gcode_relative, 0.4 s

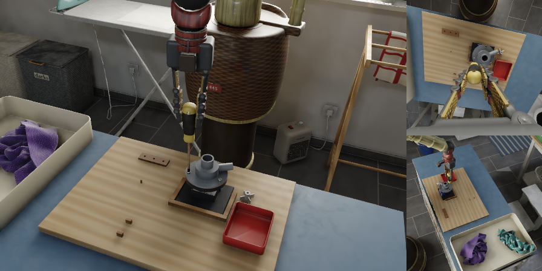R 634 128 283, 0 1 -100, -33 94 1, 31. Camera 1292 459 759, -74 -33 -59, -44 90 4

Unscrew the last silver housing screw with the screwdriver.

G91 G1 X-3.1 Y4.6 Z0.1 A-0.1 B0.0 C51.4 S0.1
